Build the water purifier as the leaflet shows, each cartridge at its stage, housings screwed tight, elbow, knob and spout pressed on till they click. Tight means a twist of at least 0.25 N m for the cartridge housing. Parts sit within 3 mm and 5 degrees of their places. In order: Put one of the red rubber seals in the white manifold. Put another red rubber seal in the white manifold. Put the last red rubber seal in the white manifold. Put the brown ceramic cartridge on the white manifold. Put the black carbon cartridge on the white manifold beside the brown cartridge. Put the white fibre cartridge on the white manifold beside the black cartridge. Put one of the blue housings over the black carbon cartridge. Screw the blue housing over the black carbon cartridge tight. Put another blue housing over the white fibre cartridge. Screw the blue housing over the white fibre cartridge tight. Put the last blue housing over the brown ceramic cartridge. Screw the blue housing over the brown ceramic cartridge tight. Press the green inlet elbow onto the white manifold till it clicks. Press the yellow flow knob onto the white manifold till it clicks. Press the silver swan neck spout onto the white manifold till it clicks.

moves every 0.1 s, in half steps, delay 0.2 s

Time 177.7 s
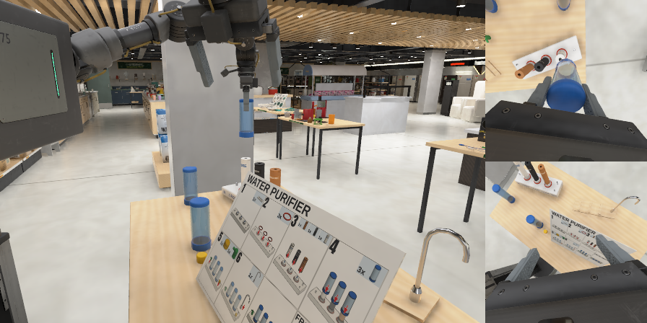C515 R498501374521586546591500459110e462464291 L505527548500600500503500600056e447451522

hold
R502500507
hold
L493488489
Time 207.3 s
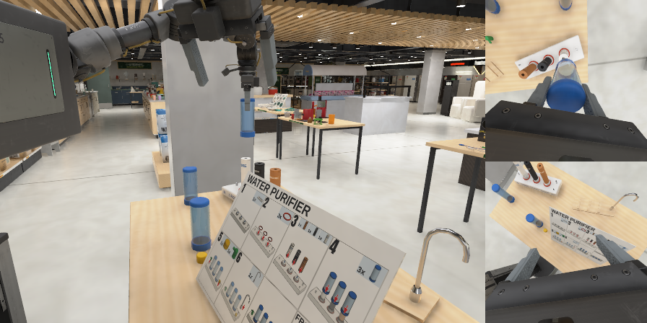C515 R496501371521586546591500458110e461463289 L506526546500600500503500600056e448451520

hold
hold
hold
hold
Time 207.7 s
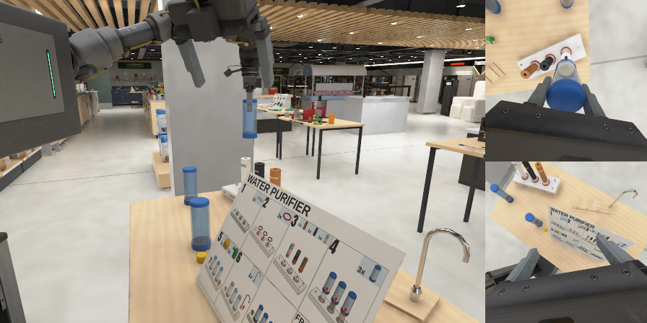C515 R497501372521587545591500458110e459464289 L507528546500600499504501600056e448451520

hold
hold
hold
R500500503
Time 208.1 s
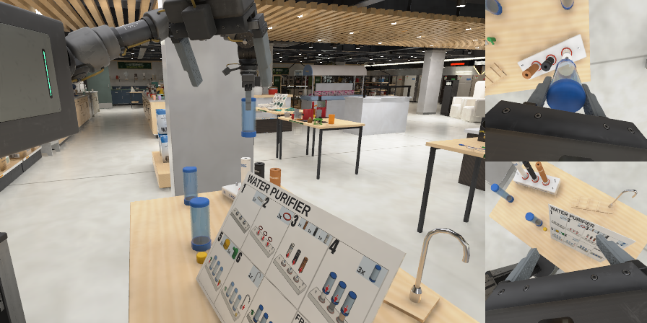C515 R495501370522586546591500458110e459464289 L506526545500600500504500600056e448450520

B501500503
B507500516
B514500533
L502504507 B519501545
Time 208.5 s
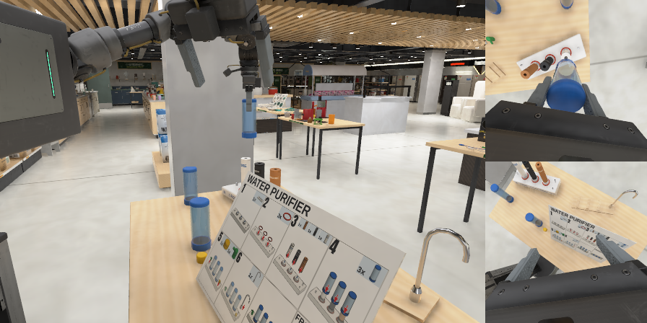C515 R496501372521586546591500458110e459464289 L506527546500600500504500600056e448450520

B518501544
B512500529
hold
L492486486
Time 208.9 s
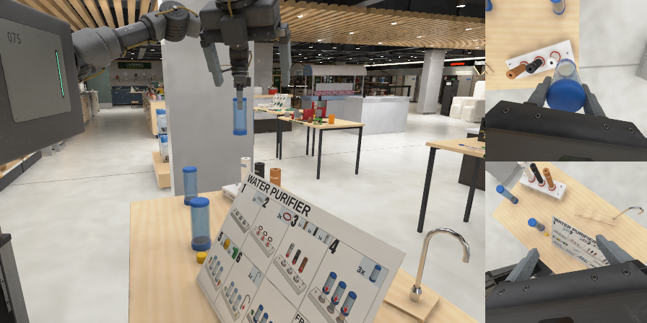C515 R506501387516586548595500468110e478464301 L496528561500600500493500600056e440450529

hold
hold
hold
hold
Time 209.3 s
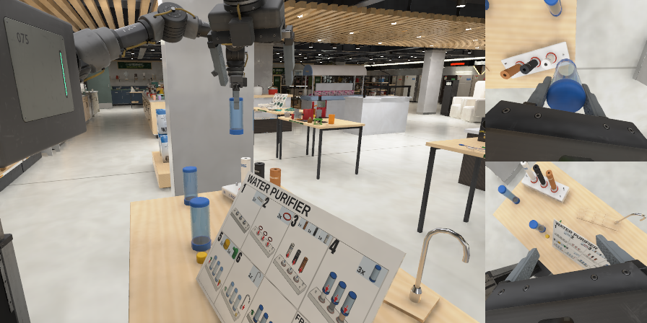C515 R506501389515586548595500470110e481463303 L494526563500600500491500600056e439450531

hold
R496498496 L497496497
hold
hold
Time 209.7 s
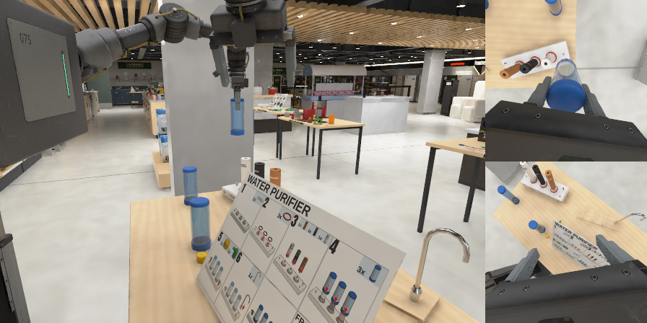C515 R507501390515587548595500470110e480464303 L495528564500600499491501600056e439450530

hold
B496500490
B489500474
R496498496 L499496496 B482501458
